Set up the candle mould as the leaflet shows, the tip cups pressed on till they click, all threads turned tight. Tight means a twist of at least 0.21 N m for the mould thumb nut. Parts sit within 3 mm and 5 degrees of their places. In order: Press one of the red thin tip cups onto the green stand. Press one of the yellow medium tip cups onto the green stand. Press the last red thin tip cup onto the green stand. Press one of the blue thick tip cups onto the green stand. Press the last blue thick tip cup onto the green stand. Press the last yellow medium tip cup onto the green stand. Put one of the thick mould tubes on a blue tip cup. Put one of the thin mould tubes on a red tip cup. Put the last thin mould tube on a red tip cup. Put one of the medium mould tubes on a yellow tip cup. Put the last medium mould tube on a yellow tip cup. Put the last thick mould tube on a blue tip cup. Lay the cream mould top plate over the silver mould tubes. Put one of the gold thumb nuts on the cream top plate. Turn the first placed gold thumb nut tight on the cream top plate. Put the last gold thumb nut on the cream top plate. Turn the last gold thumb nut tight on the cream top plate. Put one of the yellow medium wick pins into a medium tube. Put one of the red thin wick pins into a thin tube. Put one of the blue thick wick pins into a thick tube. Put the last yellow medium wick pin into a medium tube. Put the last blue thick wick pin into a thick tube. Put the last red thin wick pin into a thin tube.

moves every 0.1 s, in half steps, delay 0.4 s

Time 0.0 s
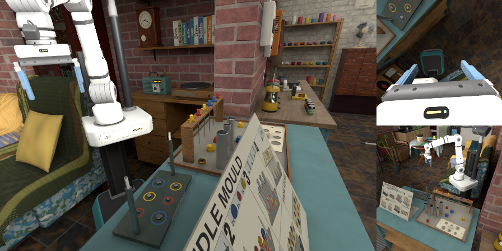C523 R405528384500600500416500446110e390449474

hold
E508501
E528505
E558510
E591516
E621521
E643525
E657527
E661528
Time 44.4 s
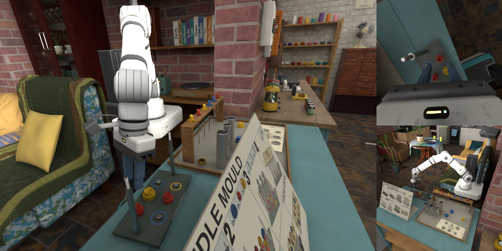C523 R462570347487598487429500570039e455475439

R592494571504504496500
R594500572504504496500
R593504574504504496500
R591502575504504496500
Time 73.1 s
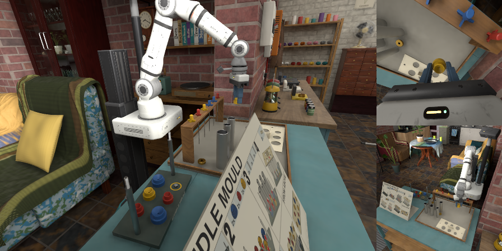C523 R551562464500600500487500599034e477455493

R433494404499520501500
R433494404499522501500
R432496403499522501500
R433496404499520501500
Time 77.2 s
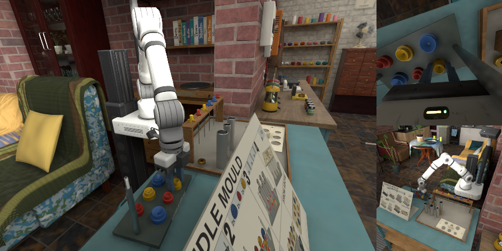C523 R484599369500600500556500583034e464480437

hold
R500494500
R500476500
R501450501
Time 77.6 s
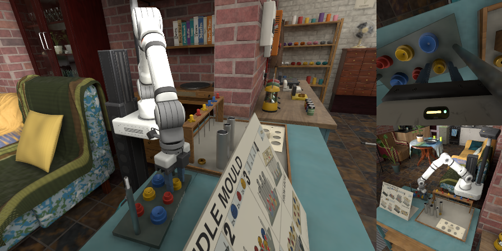C523 R484599369500600500556500583045e464480437

R504424504
R512408508500498500500
R525402517500496500500
R538406527500496500500
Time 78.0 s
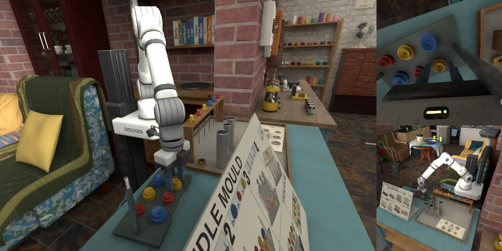C523 R484594369500600500556500583045e463477439

R554418536500494500500
R566432541500492500500
R574446546501490499500
R579456550501490499500
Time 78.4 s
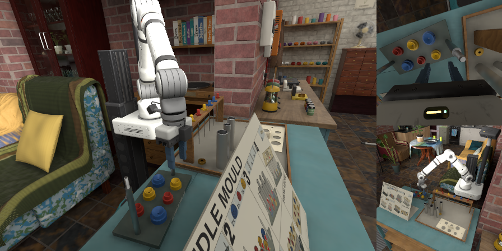C523 R489575373500600500555500584045e463469449

R582460553501490501500
R583464554501490501500
R583474554500490500500
R577490552501490499500
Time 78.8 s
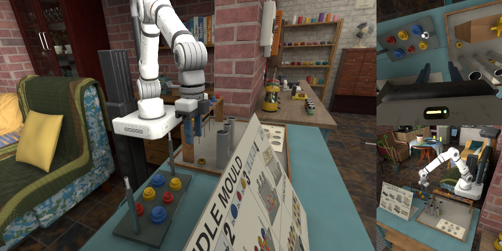C523 R504563382500600500549500587045e467464458

R554518536
R528538517
R507532504
R501512501499498499500
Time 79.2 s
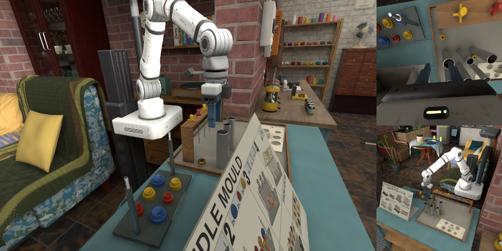C523 R521557393500600500543500590045e472462464

hold
R500500500500500500500
hold
hold
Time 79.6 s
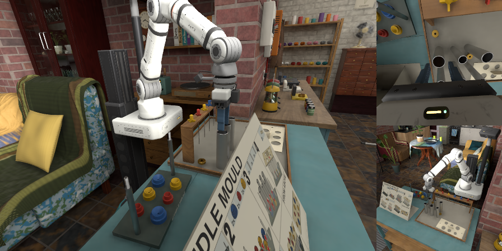C523 R525563395500600500542500591045e475464463

R499514499
R497530497
R497540497
R499538499
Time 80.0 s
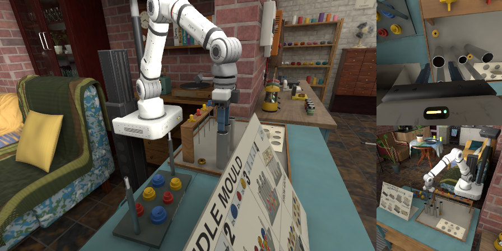C523 R525563395500600500542500591045e475464463

R500530500
R500522500
R500512500
hold
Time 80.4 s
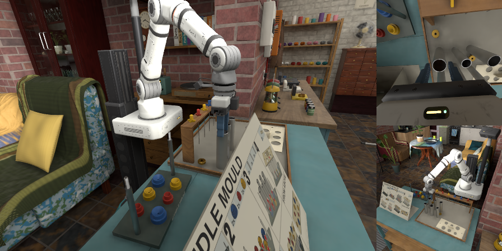C523 R524570395500600500542500591045e476465461

hold
R500500500500500500460
R500500500500500500460
R500500500500500500460
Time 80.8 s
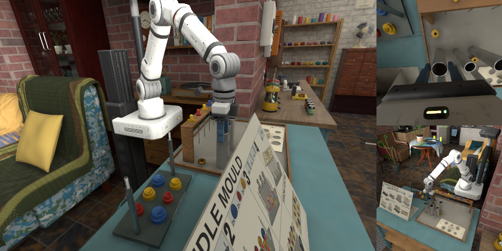C523 R524573395500600500542500591045e477466460

R500498500500500500462
hold
hold
hold
hold
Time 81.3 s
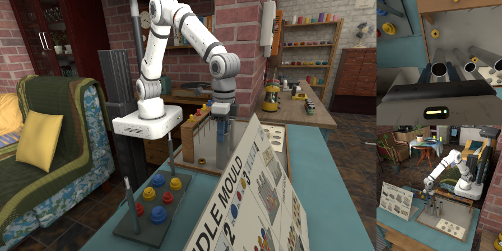C523 R524573395500600500542500591037e477466460

hold
R499476501
R497452497
R485436484
R469436466
R448454444
R435478432
R429494424
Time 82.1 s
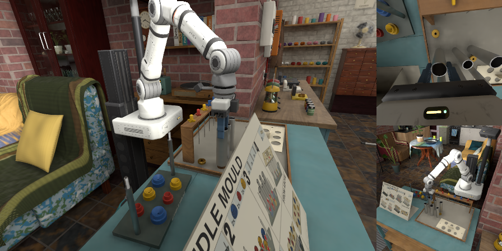C523 R524567395500600500542500591037e475464462

R428496421
R427492423
R427492423
R429494424
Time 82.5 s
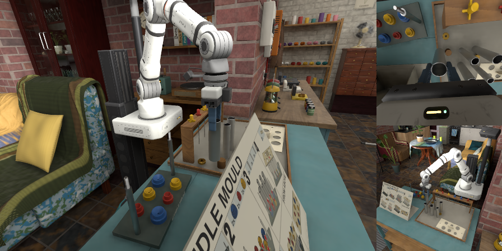C523 R513559383500600500542500591037e470465457

R430494422
R430494422
R429494424
R429494424
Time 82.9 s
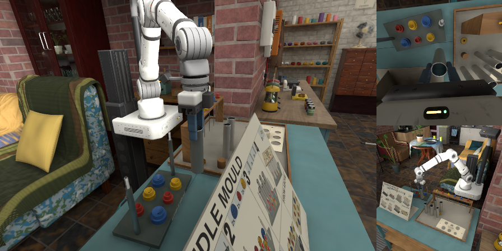C523 R498558366500600500542500591037e465470447

R433498428
R452518448
R476534473
R494526492
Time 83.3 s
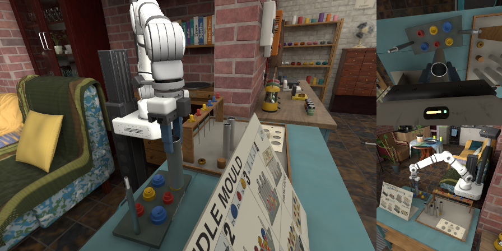C523 R483556350500600500542500591037e460479437

R499508499
hold
hold
R503508500
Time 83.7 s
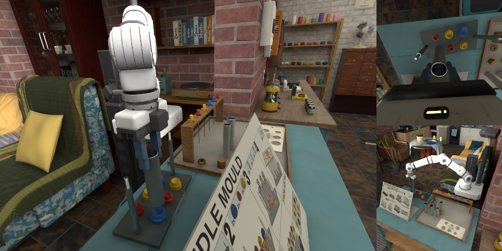C523 R475561341500600500542500591037e457485431

R503516497
R501520499
R501518499
R500516500
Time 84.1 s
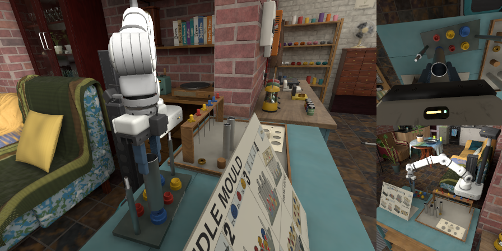C523 R474561341500600500542500591037e457485431

R500516500
R500518500
R500516500
R500510500
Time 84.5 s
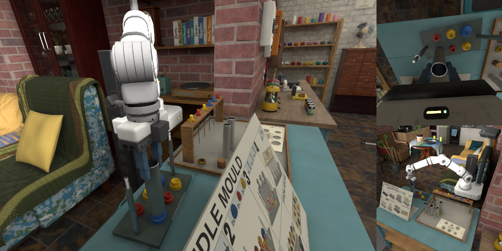C523 R475565340500600500542500591037e458486430

hold
hold
R500502500
R500500500500500500510
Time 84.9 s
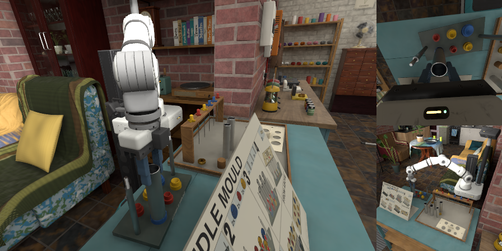C523 R475568340500600500542500591037e458487429

hold
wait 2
R500494500
R500474500
R506450505500500500487
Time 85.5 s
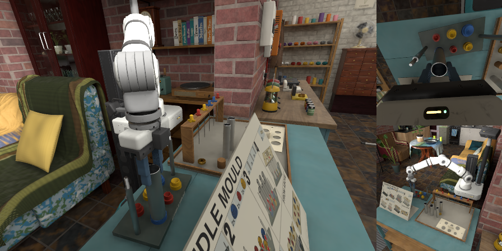C523 R475568340500600500542500591046e458487429

R527444527500496500500
R552452550500492500500
R571468568500492500500
R580480573500490500500
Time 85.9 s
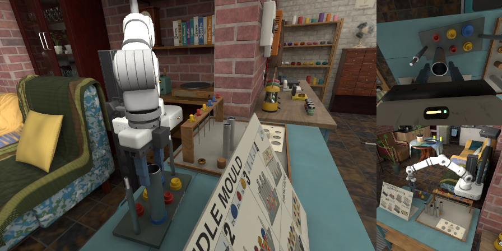C523 R475565340500600500542500591047e458485430

R581488577500490500500
R581488577501490499500
R581488577501490499500
R583488576500490500500
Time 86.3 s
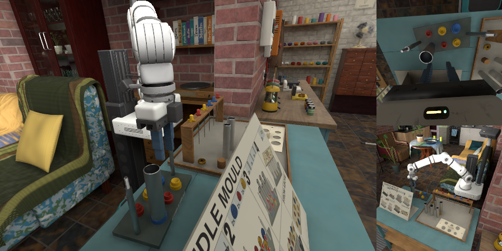C523 R486556351500600500537500593034e463476440

R583490576500490500500
R581490577501490499500
R581488577501490499500
R583488576500490500500
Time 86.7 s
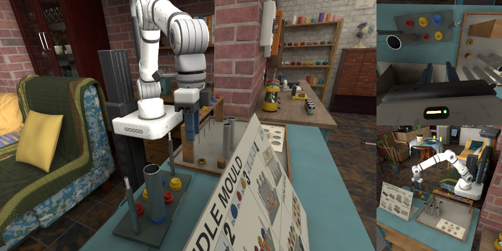C523 R503554367500600500530500595034e468469451

R583488576500490500500
R581490577501490499500
R581488577501490499500
R581490577501490501500
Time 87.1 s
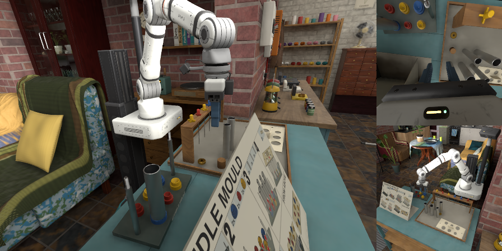C523 R521552383500600499523500597034e474465460

R583492576501490501500
R581500574501490499500
R571526568501492499500
R559552557501494499500
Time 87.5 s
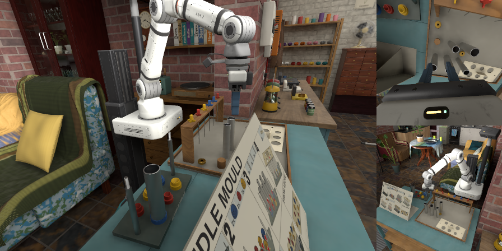C523 R538549399500600499516501599034e479464467

R537566534500496500500
R516560515
R504536504
hold
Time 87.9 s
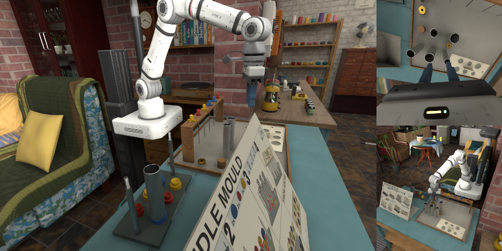C523 R554552414500600500509500600034e487465471

R500500500
hold
hold
hold
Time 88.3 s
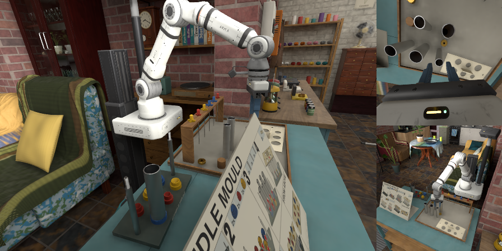C523 R557563418500600500508500600034e490467471

R501514499
R503530500
R503542500
R503540500501498499500
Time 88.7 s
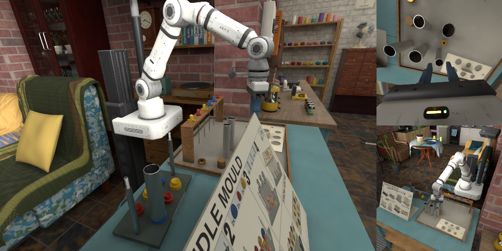C523 R557563418500600500508500600034e490467471

R500532500
R499522499500500500500
R500512500
hold
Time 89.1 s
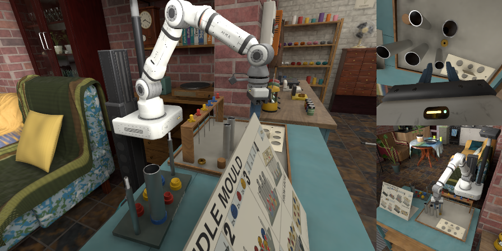C523 R558570417500600500508500600034e492469469

hold
R500498500500500500465
hold
hold
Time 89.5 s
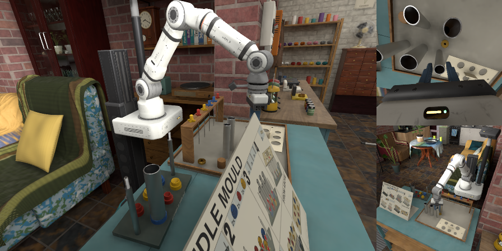C523 R558573417500600500508500600034e493470468

hold
hold
hold
hold
hold
